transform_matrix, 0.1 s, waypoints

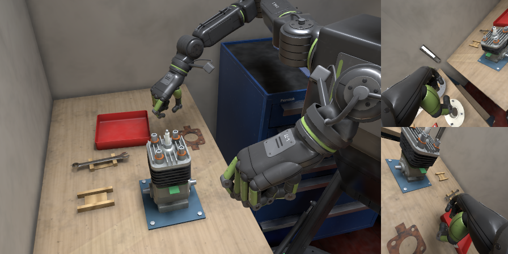R 259 -500 114, 1 -2 -100, 100 10 1, 17, tips 17 24 107, 17 69 107, 6 43 74, -10 40 66, -22 39 60. L 445 35 311, 0 1 -100, -79 61 0, 18, tips 17 -23 106, 17 -70 108, 6 -44 74, -10 -40 66, -21 -39 60. Base. Camera 748 266 706, -49 -65 -57, -80 60 0
right matrix: -0.098 0.995 0.009 0.259 0.995 0.099 -0.018 -0.500 -0.019 0.007 -1.000 0.114; gripper: 0.017; thumb: 0.017 0.024 0.107; index: 0.017 0.069 0.107; middle: 0.006 0.043 0.074; ring: -0.010 0.040 0.066; little: -0.022 0.039 0.060
left matrix: -0.611 -0.792 0.002 0.445 -0.792 0.611 0.008 0.035 -0.007 0.003 -1.000 0.311; gripper: 0.018; thumb: 0.017 -0.023 0.106; index: 0.017 -0.070 0.108; middle: 0.006 -0.044 0.074; ring: -0.010 -0.040 0.066; little: -0.021 -0.039 0.060
base: 0.000 0.000 0.000

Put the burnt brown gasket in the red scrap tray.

right matrix: 0.072 0.997 0.003 0.229 0.997 -0.072 -0.009 -0.494 -0.009 0.004 -1.000 0.109; gripper: 0.018; index: 0.016 0.069 0.107; middle: 0.006 0.044 0.074; ring: -0.010 0.041 0.066; little: -0.021 0.039 0.059
left matrix: -0.600 -0.800 0.002 0.445 -0.800 0.600 0.006 0.035 -0.006 0.002 -1.000 0.311; middle: 0.007 -0.044 0.073
